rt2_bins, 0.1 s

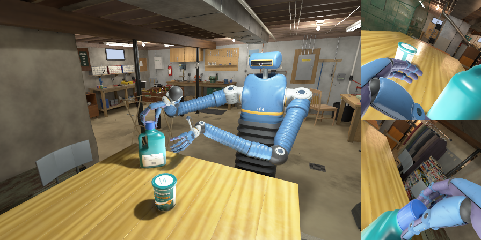R 745 -521 1241, 23 -21 -95, 70 -64 32, 56, tips 13 10 146, 23 81 142, 6 81 142, -11 75 138. L 689 -417 1112, 56 -74 -36, -81 -59 -5, 116, tips 15 27 139, 23 -111 143, 7 -111 142, -10 -111 138. Camera 1552 154 1589, -82 -48 -30, -50 87 -3

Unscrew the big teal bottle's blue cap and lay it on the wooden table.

0 128 128 128 128 129 119 164 128 128 128 128 128 128 128 128 128 128 126 128 133 118 123 128 128 128 0 128 128 128 128 128 128 128 128 128 128 128 128
